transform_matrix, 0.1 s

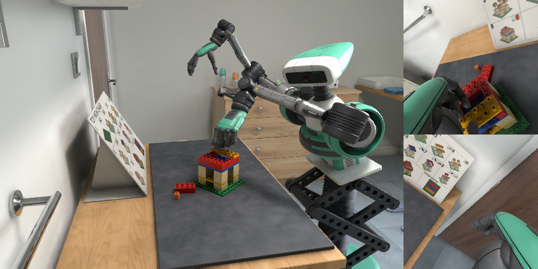R 541 -278 311, 0 -1 -100, 100 0 0, 96, tips 15 -12 123, 21 106 124, 4 106 125, -13 107 122, -28 104 102. L 559 201 123, 0 0 -100, -79 -62 0, 12, tips 17 -28 106, 17 -67 108, 6 -43 74, -10 -40 66, -21 -39 60. Base. Camera 804 1152 513, -16 -93 -32, -98 18 -1
right matrix: -0.004 1.000 0.001 0.541 1.000 0.004 -0.006 -0.278 -0.006 0.001 -1.000 0.311; gripper: 0.096; thumb: 0.015 -0.012 0.123; index: 0.021 0.106 0.124; middle: 0.004 0.106 0.125; ring: -0.013 0.107 0.122; little: -0.028 0.104 0.102
left matrix: 0.616 -0.788 0.001 0.559 -0.788 -0.616 0.001 0.201 0.000 -0.002 -1.000 0.123; gripper: 0.012; thumb: 0.017 -0.028 0.106; index: 0.017 -0.067 0.108; middle: 0.006 -0.043 0.074; ring: -0.010 -0.040 0.066; little: -0.021 -0.039 0.060
base: 0.000 0.000 0.000

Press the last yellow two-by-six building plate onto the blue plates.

right matrix: -0.004 1.000 0.001 0.541 1.000 0.004 -0.006 -0.278 -0.006 0.001 -1.000 0.310
left matrix: 0.615 -0.788 0.000 0.558 -0.788 -0.615 0.002 0.202 -0.002 -0.001 -1.000 0.119; little: -0.021 -0.039 0.059
